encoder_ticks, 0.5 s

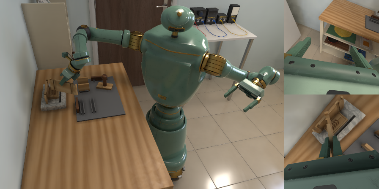R joints 116 62 -102 108 -164 128 76, 530 -436 994, 22 -55 -80, -97 -20 -13, 9. L joints -44 30 96 140 -82 92 -62, 254 410 1063, 76 -44 -48, -51 -86 -2, 110. Torso joints 251. Base. Camera 1212 402 1728, -70 -36 -62, -50 86 6
3366,2755,888,3276,187,3507,2917,9,1543,2390,3143,3637,1115,3099,1338,110,251,0,0,2048

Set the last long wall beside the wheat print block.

3483,2690,723,3173,282,3540,3088,0,1544,2389,3145,3637,1116,3100,1336,110,250,0,0,2048
